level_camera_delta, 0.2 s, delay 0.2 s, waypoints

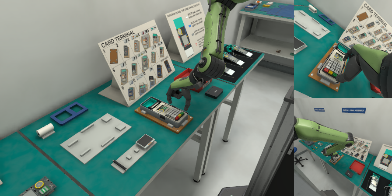R 126 549 748, 0 100 0, -79 0 62, 38, tips 15 10 125, 15 83 125, 6 44 75, -10 40 66. Base. Camera 1443, 0 57 82, 100 0 0

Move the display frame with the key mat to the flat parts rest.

R500508500500499500501t500500500i500500500m500500499r500500500 B500500500
